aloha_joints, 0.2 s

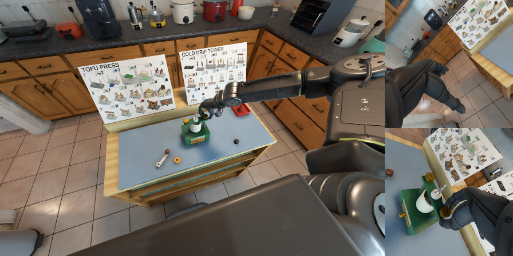R joints 102 57 -129 109 65 -27 34, 515 -213 967, 0 0 -100, 83 56 0, 30, tips 12 18 104, 20 60 106, 5 60 105, -9 34 55, -18 32 49. L joints 67 124 -59 121 106 -57 1, 325 488 1186, 0 0 -100, -100 0 0, 81, tips 13 10 103, 18 -89 104, 3 -89 105, -11 -90 102, -24 -88 86. Torso joints 804. Base. Head -17 54. Camera 121 -21 1464, 56 -17 -81, -29 -96 0
[1.171, 2.167, -1.023, 2.116, 1.856, -0.987, 0.022, 1.00, 0.013, 0.010, 0.103, 0.018, -0.089, 0.104, 0.003, -0.089, 0.105, -0.011, -0.090, 0.102, -0.024, -0.088, 0.086, 1.789, 0.993, -2.251, 1.903, 1.130, -0.470, 0.588, 0.37, 0.012, 0.018, 0.104, 0.020, 0.060, 0.106, 0.005, 0.060, 0.105, -0.009, 0.034, 0.055, -0.018, 0.032, 0.049, 0.804, 0.000, 0.000, 0.000, -0.299, 0.949]

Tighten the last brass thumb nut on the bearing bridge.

[1.170, 2.168, -1.032, 2.119, 1.852, -0.979, 0.023, 1.00, 0.013, 0.010, 0.103, 0.018, -0.089, 0.104, 0.003, -0.089, 0.105, -0.011, -0.090, 0.102, -0.024, -0.088, 0.086, 1.748, 0.999, -2.203, 1.907, 1.101, -0.497, 0.606, 0.24, 0.012, 0.022, 0.104, 0.020, 0.054, 0.105, 0.005, 0.057, 0.105, -0.009, 0.034, 0.055, -0.018, 0.033, 0.050, 0.807, 0.000, 0.000, 0.000, -0.298, 0.949]
